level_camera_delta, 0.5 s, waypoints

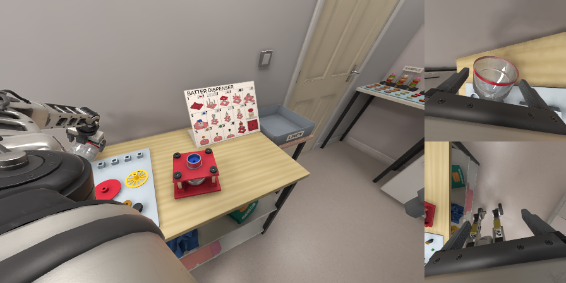R 338 200 60, 0 100 0, 78 0 -63, 110. L -596 436 514, -57 81 17, 82 57 5, 110. Base. Head 39 39. Camera 529, 0 63 78, 100 0 0

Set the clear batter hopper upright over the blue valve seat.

R500500500 L477533508 B500500500
